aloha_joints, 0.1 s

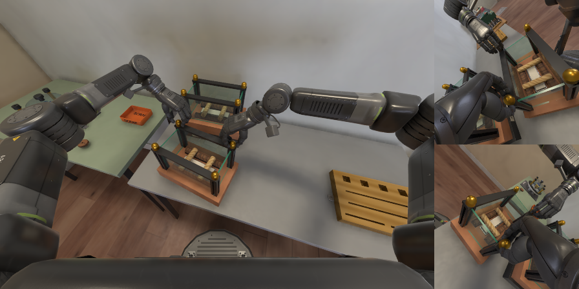R joints 93 41 -100 106 106 -47 -27, 418 -59 214, 0 0 -100, 10 99 0, 17, tips 14 31 124, 22 62 126, 4 64 125, -13 58 121, -27 60 109. L joints 82 31 -81 58 119 -86 -83, 535 163 216, -1 -1 -100, 31 95 -1, 31, tips 15 -24 124, 21 -70 125, 4 -70 126, -13 -70 121, -28 -72 109. Torso joints 366. Base. Head 0 51. Camera 71 0 651, 62 0 -79, 0 -100 0
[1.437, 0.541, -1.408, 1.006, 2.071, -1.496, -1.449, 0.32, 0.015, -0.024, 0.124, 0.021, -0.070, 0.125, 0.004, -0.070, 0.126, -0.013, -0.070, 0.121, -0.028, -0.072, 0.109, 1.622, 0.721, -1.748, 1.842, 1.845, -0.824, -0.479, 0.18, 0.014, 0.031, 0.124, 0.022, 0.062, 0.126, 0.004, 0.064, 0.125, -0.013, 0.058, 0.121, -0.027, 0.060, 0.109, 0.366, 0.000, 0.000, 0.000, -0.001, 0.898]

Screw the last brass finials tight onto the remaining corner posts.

[1.441, 0.542, -1.407, 1.008, 2.072, -1.500, -1.445, 0.32, 0.016, -0.024, 0.124, 0.021, -0.070, 0.125, 0.004, -0.070, 0.126, -0.013, -0.070, 0.121, -0.028, -0.072, 0.109, 1.676, 0.735, -1.805, 1.901, 1.735, -0.756, -0.249, 0.02, 0.018, 0.052, 0.117, 0.020, 0.049, 0.122, 0.004, 0.059, 0.123, -0.013, 0.058, 0.121, -0.027, 0.060, 0.109, 0.363, 0.000, 0.000, 0.000, 0.000, 0.897]
